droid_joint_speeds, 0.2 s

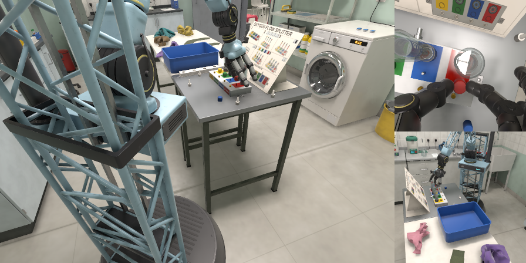R joints -7 29 -22 121 4 20 112, 643 -158 892, 17 -19 -97, -60 -80 5, 17, tips 0 -22 175, 30 94 176, 0 18 177, -30 108 170. Torso joints 464. Base. Camera -334 -398 1290, 72 35 -60, 40 -91 -5

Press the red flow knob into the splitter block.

[0.00, 0.07, 0.02, -0.02, 0.03, -0.04, 0.04, 0.98, 0.000, 0.000, 0.000, 0.000, 0.000, 0.000, 0.000, 0.000, 0.000, 0.000, 0.000, 0.000, 0.002, 0.000, 0.000, 0.00]
